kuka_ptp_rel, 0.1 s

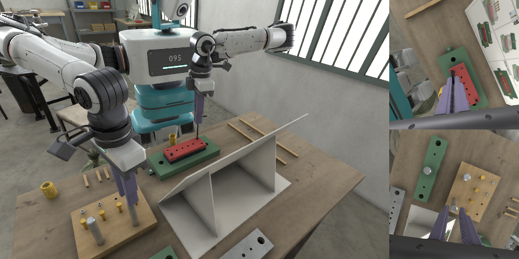R joints 121 38 -124 79 -64 83 102, 537 -277 148, 0 0 -100, -94 -34 0, 25. L joints 110 18 -90 115 110 -88 -3, 319 17 154, 0 0 -100, 99 -16 0, 4. Torso joints 309. Base. Camera 854 -282 539, -72 39 -58, 45 89 4

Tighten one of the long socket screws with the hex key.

L: PTP_REL {A1 1.17, A2 0.09, A3 -1.15, A4 0.13, A5 0.66, A6 1.03, A7 12.43}
L: GRIP(0.0)
